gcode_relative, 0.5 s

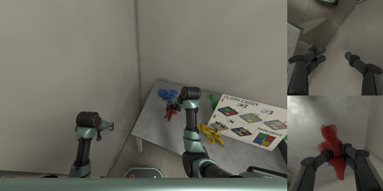R 514 -204 975, 26 12 -96, 49 84 24, 0, tips 0 -8 145, 12 9 146, -12 9 146. L 383 249 927, 21 0 -98, -17 98 -3, 44, tips 0 31 145, 12 -30 147, -12 -30 146. Base. Head 0 49. Camera 131 0 1551, 66 0 -75, 0 -100 0

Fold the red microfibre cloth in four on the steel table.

T1 G91 G1 X-3.7 Y-4.5 Z10.7 A6.4 B0.1 C-16.7 S0.0
